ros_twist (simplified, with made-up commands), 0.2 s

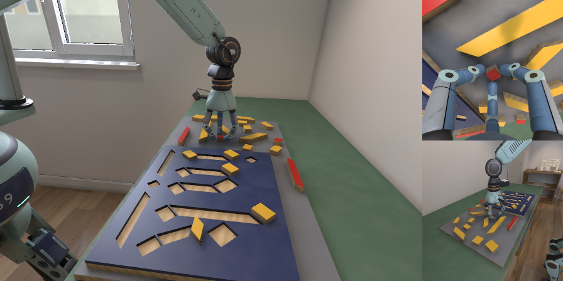R 467 365 35, 0 1 -100, 76 65 1, 30, tips 0 -23 146, 19 11 146, -20 11 146. Base. Camera 559 -284 324, -16 89 -43, 98 19 2

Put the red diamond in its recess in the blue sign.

twist: {linear: {x: -0.002, y: 0.000, z: -0.009}, angular: {x: 0.00, y: 0.00, z: 0.00}}
gripper: {position: 0.029}
thumb: {thumb_x: 0.000, thumb_y: 0.000, thumb_z: 0.000}
index: {index_x: -0.005, index_y: 0.001, index_z: 0.003}
middle: {middle_x: 0.000, middle_y: 0.000, middle_z: 0.000}
cmd_vel: {linear: {x: 0.000, y: 0.000}, angular: {z: 0.00}}
